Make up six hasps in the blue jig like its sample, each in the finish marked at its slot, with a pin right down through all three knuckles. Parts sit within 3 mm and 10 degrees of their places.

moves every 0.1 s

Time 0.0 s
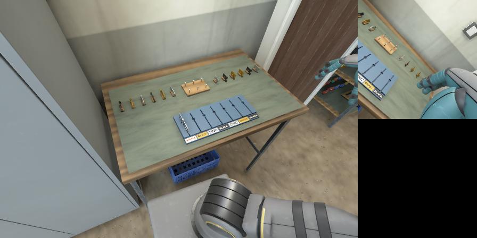C552 R599577334499600501467499594081t513490603i518589604m503590605e579576255

R499500501
B500496501
B502485503
B503470506
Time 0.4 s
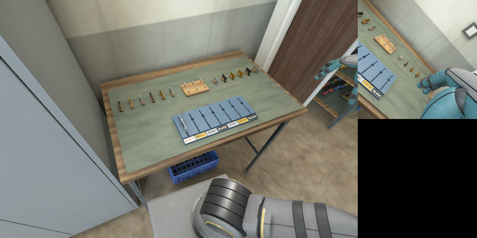C552 R605578334500600501467499595081t513490603i518589604m503590605e585577254

B505456508
B505447510
B506442511
B506441511
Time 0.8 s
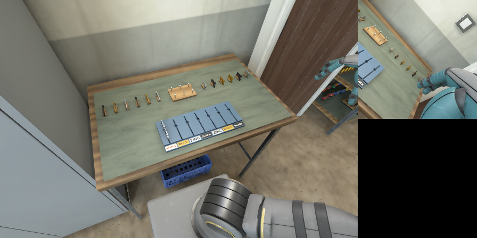C553 R601577335499600501467499594081t513490603i518589604m503590605e579576254

B506445510
B505453509
B504464507
B503477504
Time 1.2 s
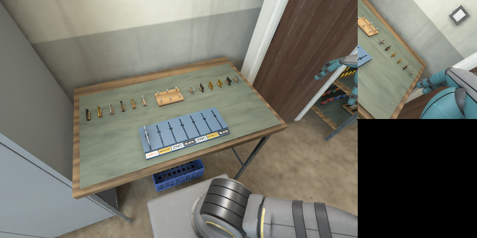C552 R598576334499600501468499595081t513490603i518589604m503590605e576574253

hold
hold
hold
hold
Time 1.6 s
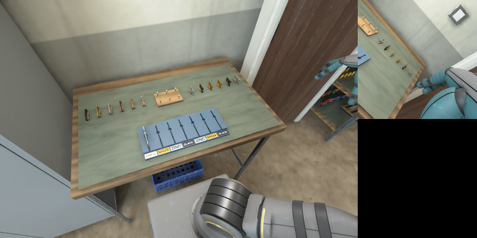C552 R598575333499600501468499595081t513490603i518589604m503590605e577574254

R501500502
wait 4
Ri501500500m501500500
Ri502500500
Rm502500500
hold
hold
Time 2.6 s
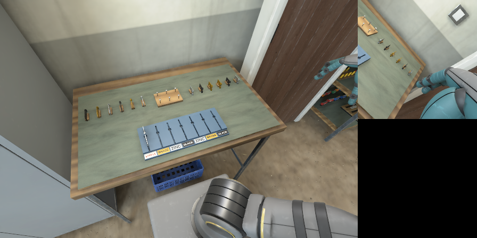C552 R597575333499600501468499595081t513490603i520589604m505590605e577574254

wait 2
Re497497499
R499500501e488487496
Re479476495
Re471469496
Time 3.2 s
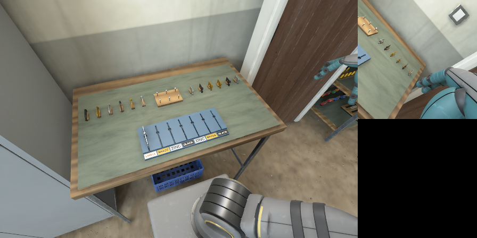C552 R597575333499600501468499595081t513490603i520589604m505590605e574570253

Re468467499
R500501501e466467504
Rt500501500i500497501m500499500e466469508
R495504502500502500500t500506501i500491501m500493500e468474505
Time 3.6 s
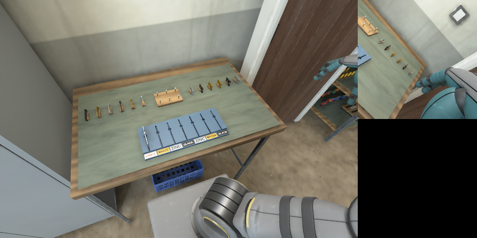C552 R597576333499600501468499595081t513490603i520588605m505589605e564560253

R488507504500504500500t500511501i500486501m500488500e470480500
R475515508500508501500t500515501i500488500m500488500e467484491
R461523511501513501500t500513500i500490500m500488500e460486484
R449531514501516502500t500512500i500489500m500488500e453487480
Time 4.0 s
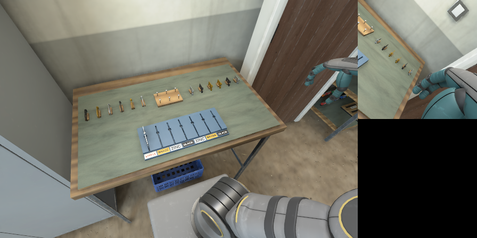C552 R589580335499600502477498597056t513505605i520573605m505575605e553554252

R442536516501519502500t500512500i500488500m500488500e452490479
R439539517501520502500t500513500i500489500m500488500e453493482
R438540517501520502500t500511500i500489500m500488500e458497483
R437540517501520502500t500509500i500494500m500495500
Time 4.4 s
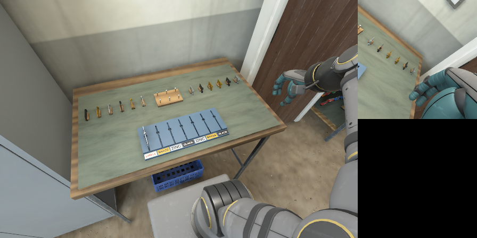C552 R570592341498600503499497600028t513519605i520559606m505560605e538551246

R437539517501520502500t500503500i500495500m500495500
R437539517502520502500t500503500m500496500
R437539517502520502500t500503499i500496499m500496499
R437539516502520502500t500500499i500499500m500499500
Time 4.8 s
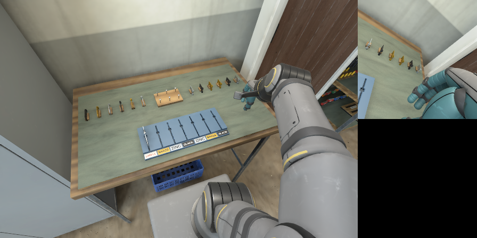C552 R550604347497600505522495598020t513523604i520555605m505556605e528551243

R437539516501520502500t500501500m500499500
R437538517501520502500
R437538517502520502500i500501500
R438537517502519502500
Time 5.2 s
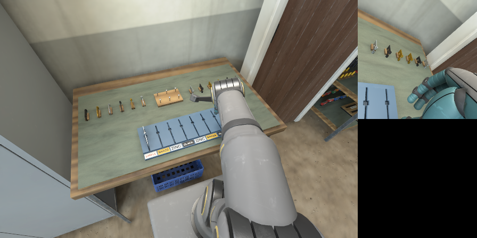C552 R532615351497600507540495591020t513523604i520555606m505555605e517550248

R440536516502518502500
R449531514502515502500
R460524511502512502500
R473516507501508502500
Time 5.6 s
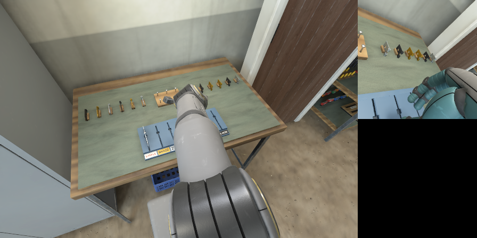C552 R515626356498599510557493582020t513523605i520556605m505555605e508549257

hold
hold
hold
hold
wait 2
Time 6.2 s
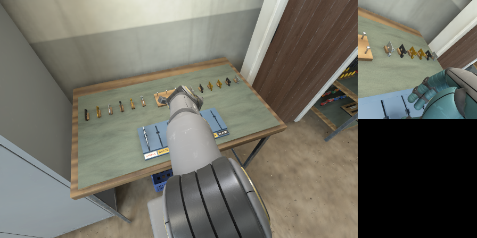C552 R512627357497599510559494580020t513523605i520556605m505555605e507549259

hold
hold
R501499502
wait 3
R501502509501503500500
R501505518501505501500
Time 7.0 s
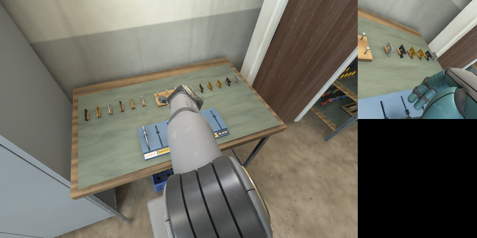C552 R512627357497599510560494580020t513523605i520556605m505555605e507548260

R502508528501509501500
R502509535502511501500
R502507540503512502500e495500546
R502507545504514502500e477509545
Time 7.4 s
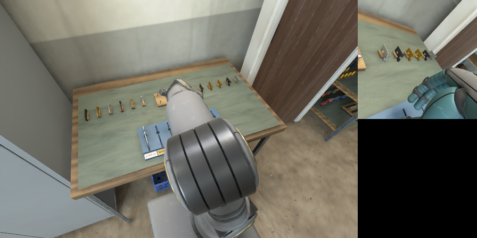C552 R513630367497599512568493573020t513523605i520556605m505555605e506547273

R503509550504516502500e462520546
R504514556503518502500
R504518562503520503500
R505521567504522503500
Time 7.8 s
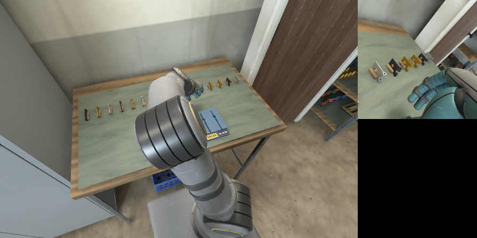C552 R513632382498599516579491561020t513523605i520556605m505555605e494555288

R506521568504522503500
R505520564504521503500e480555561
R504516552503516503500e487551549
R503512537502512502500e491542535
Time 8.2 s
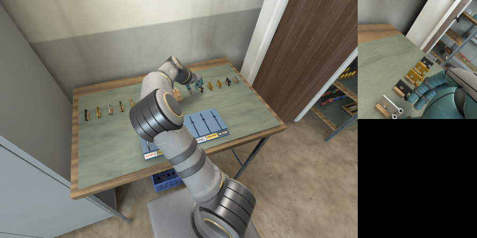C552 R515638405500598521592492537020t513523605i520556605m505555605e487571308

R502506522
hold
hold
hold
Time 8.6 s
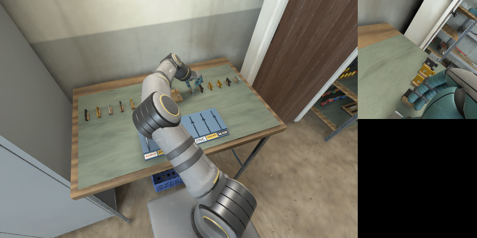C552 R515640410500598521594493532020t513523605i520556605m505555605e486578313

hold
R500505498t500501500i500498500m500499500
R499511497t500505500i500495500m500495500
R499514497i500495500
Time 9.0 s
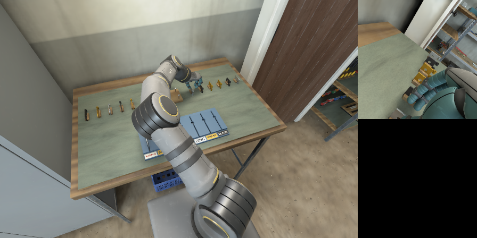C552 R515642409500598522594493532015t513525605i520553606m505553605e486578313

R499514498t500505500i500494500m500495500
Rt500505500i500494500m500495500
Rt500504500i500494500m500495500
R500502500t500505500i500494500m500495500
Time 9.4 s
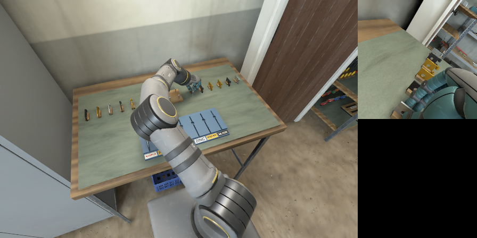C552 R515645409500598522594493532004t513531605i520547606m505547605e485580313

Rt500505500i500494500m500495500
Rt500505500m500495500
R501499500t500502499m500499499
R501493500t500506497i499496498m500498498
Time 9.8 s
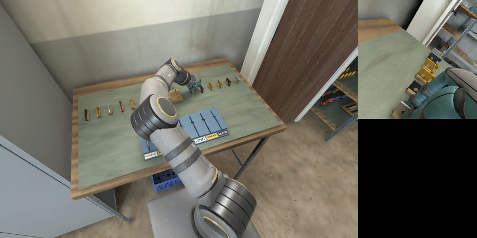C552 R515645409500598522594493532000t513532605i520543606m505544606e485580313

R501485499t501511495i499496498m499497497
R500473494t501513495
R500465486i499496498m500496498
R499469469t502513496
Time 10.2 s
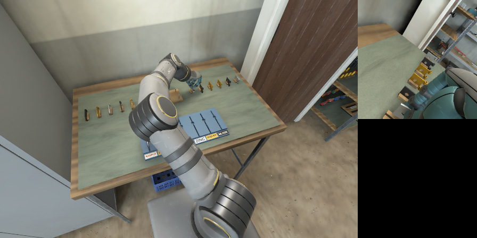C552 R515638407500598522594493532000t512532604i520541605m505544605e485576310

R498479453t502512496m500495498e495468456
R497490441e495468448
R498497435
R498500433
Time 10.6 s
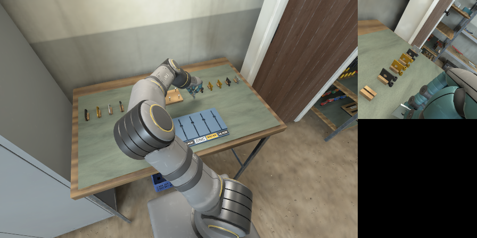C552 R513633389500597522594493532000t512532604i520541605m506544605e483566295

R498501433
R498503436
R498505442
R499509457
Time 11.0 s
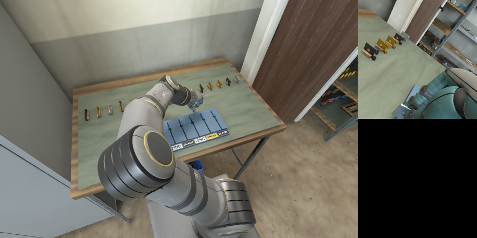C552 R512634369500597522594493532000t512532604i520541605m506544605e483560277

R500512473t503513496i499498499
R500511487
hold
hold
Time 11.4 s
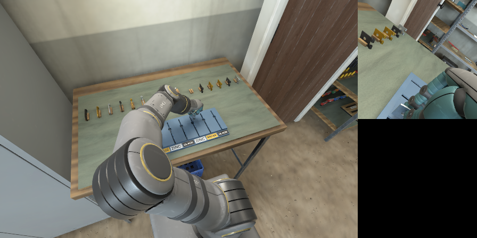C552 R512637364500598522594493532000t512532605i520541605m506544605e483560272

hold
R501500500
hold
R501500500499503501500
R501501501498508502500
R501502501497513503500
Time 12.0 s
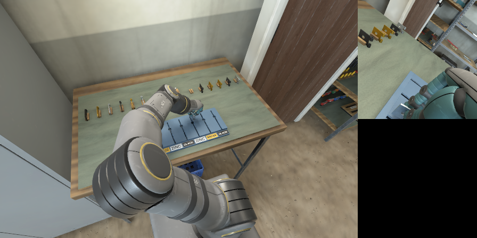C552 R512637364500598521595494529000t512532605i520541605m506544605e483560273

R501503501497516504500e498502516
R500504501497514504500
R501504500
R501506500t504513495
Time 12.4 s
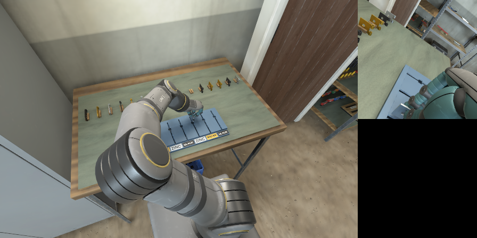C552 R512638364499598518599498515000t512533605i520541605m506544605e482561277

R501507500
R500509501
R500509501
R500509501
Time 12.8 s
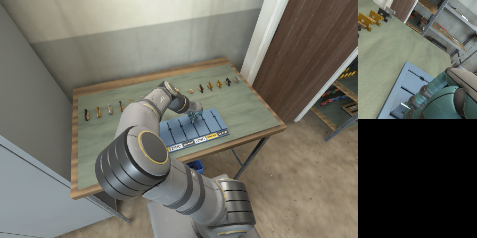C552 R512641364499598518599499514000t513533605i520541605m506544605e481562278

R501508500
R501506500
hold
R501502501
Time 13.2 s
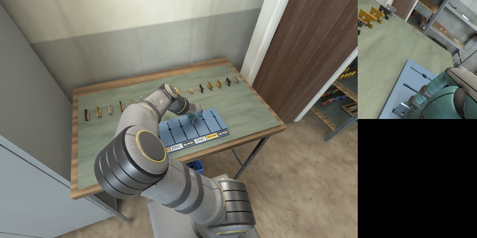C552 R512643364499598518599499514000t513533605i520541605m506544605e481563279

hold
hold
hold
Rt502507498i500499500m500497499
R501500501t500501500i500501500m500499500
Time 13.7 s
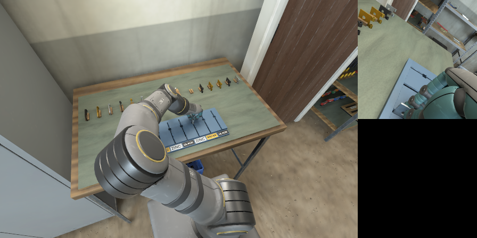C552 R512643364499598518599499514000t513533605i520541605m506544605e481563279

R501499501t500499500m500501500
R500497501t500498500i500502501m500502500
R500492501t500498500i500503501m500503500
R501486503t501498500i501507502m500503500
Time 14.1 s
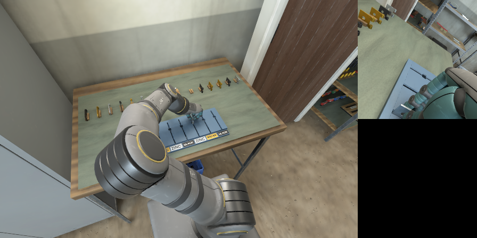C552 R512642364499598518599499514002t512530605i520542606m506546605e481563279

R505482514501499499500t501493500i500515501m500508500
R509483529501497499500t500493500i500512500m500509500
R513489544502495499500t500495500i500510500
R515497555502494499500i500504499
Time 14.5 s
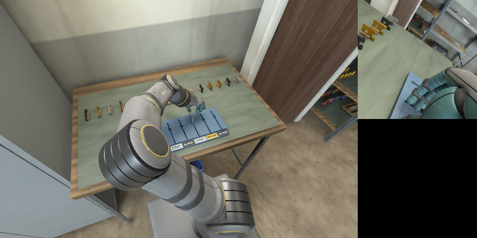C552 R514637371499598519599498516019t513523605i520555606m506554605e482563283

R517502561503494499500i500501499
R518505564503493499500
R519506565503493499500e511518552
R519506564503492499500e515520551
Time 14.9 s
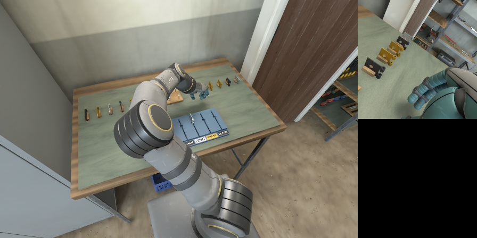C552 R519638388499598521597496522020t513523605i520556605m506556605e483568299

R518506561503493499500e517521547
R517505556503493499500
R513504545
R510503533502496499500e508519524
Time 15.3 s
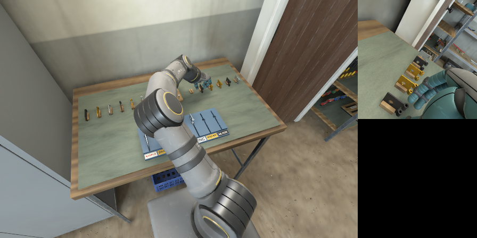C552 R525640408499597523595494530020t513523605i520556605m506556605e489575313

R506502520e503514514
Re500508506
hold
hold
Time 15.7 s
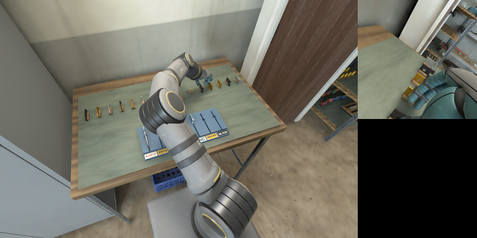C552 R526640413499597524595493532020t513523605i520556605m506556605e489578316

hold
R500505500t500505500i500497500m500497500
R500509500t500507500i500495500m500495500
R500512501i500495500m500495500
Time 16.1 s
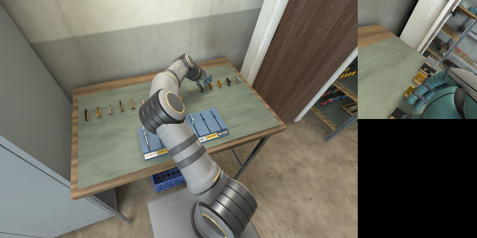C552 R526641413499597524595493532015t513526605i520554606m506554605e489579316

R500512500t500507500i500494500m500494500
R500509500t500506500i500494500m500494500
Rt500506500i500494500m500494500
Rt500506500i500494500m500494500
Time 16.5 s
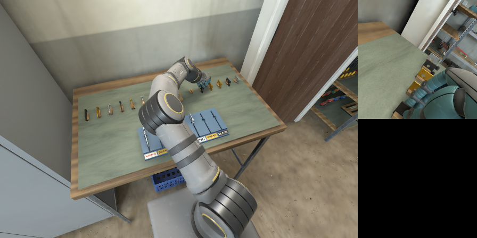C552 R526645413499597524595493532000t513533605i520546606m506546606e489580317

Rt500503498i500498499m499498499
Rt500507497i499497498m499498498
R501499500t501512495i499496498m499496497
R501492500t501513495i499495498
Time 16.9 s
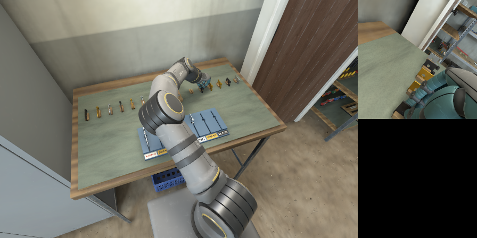C552 R526645413499597524595493532000t513535604i520546605m505545605e489580317

R500483499t501511496
R497472493m500495498
R493465484
R486470468
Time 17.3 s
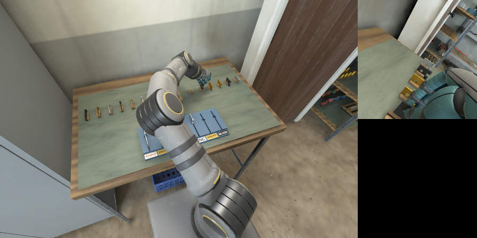C552 R525636410499597525594493532000t513535604i520545605m506546605e488577314

R478481454
R473492443
R471497439
R471500437e487480441
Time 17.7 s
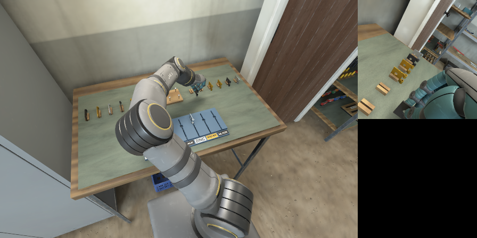C552 R516633393499597525594493532000t513535604i520545605m506545605e482569299

R471500437
R471501436
R471501437499500500500
R472502440
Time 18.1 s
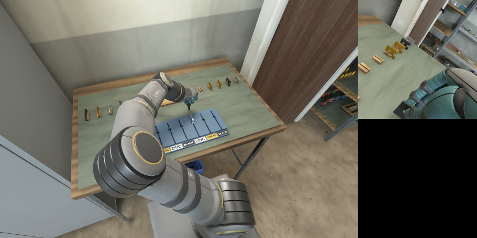C552 R506633373499597525594493532000t513535604i520545605m506545605e480564279

R475503445
R481508459
R488512473
R494511487
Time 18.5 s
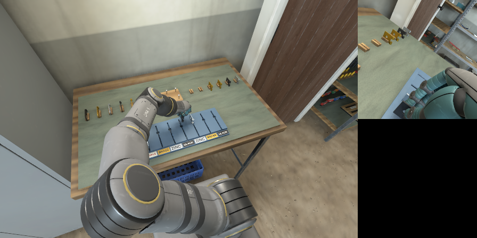C552 R501635361499597525594493532000t513535604i520545605m506545605e480564266

hold
hold
hold
hold
R500504501498502498500
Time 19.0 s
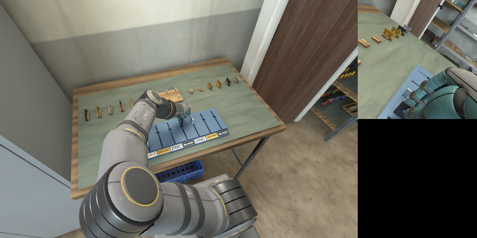C552 R500636360499597525594493532000t513535604i520545605m506545605e479565265

R499509501497503496500
R499511501497503496500
R499511500
R500510500
